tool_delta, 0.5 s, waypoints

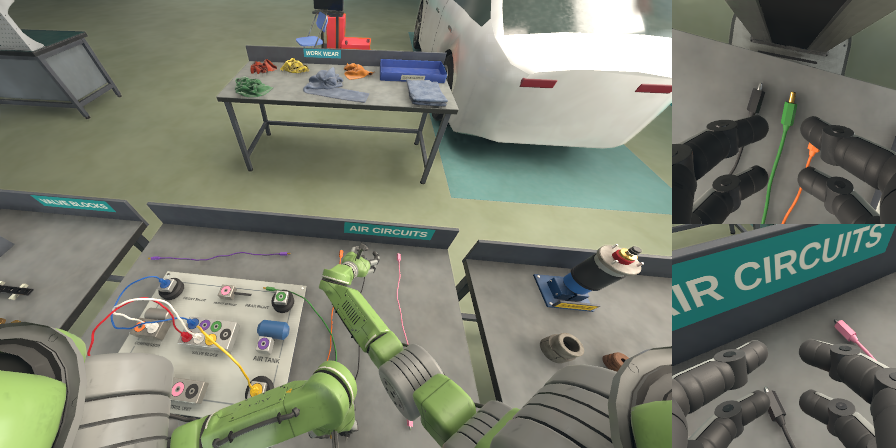R 120 785 481, 49 54 68, 81 -1 -58, 19, tips 19 -17 147, 18 18 147, -18 18 146, -18 -18 147. L -6 749 -3, 2 99 -16, -99 0 -12, 19, tips 18 18 147, 18 -18 147, -18 -18 146, -18 18 146. Base. Camera 888, 0 78 63, 100 0 0

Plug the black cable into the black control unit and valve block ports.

R464494533517507491499t500500500i500500500m500500500r500500500 L500500500500500500499i500500500m500500500r500500500 B500500500
